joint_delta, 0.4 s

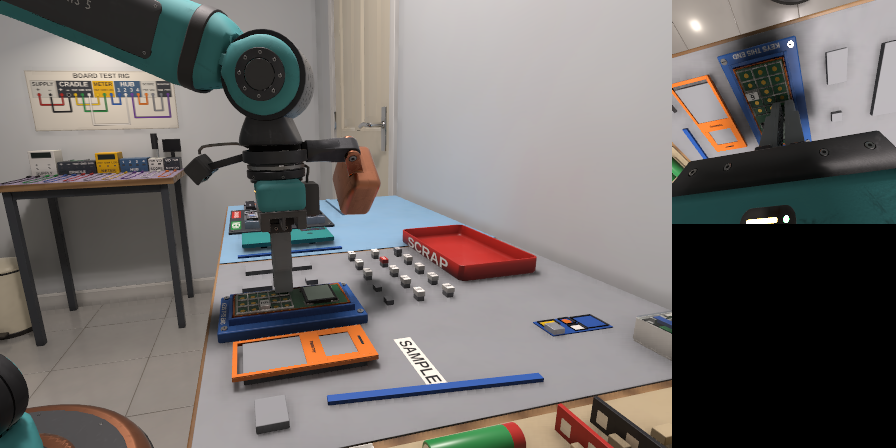R joints 12 -8 121 0 67 -18, 536 -98 38, 0 0 -100, -11 99 0, 5. Camera 547 -539 211, 12 96 -24, 99 -13 -2

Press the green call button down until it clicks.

R480514476500512519503
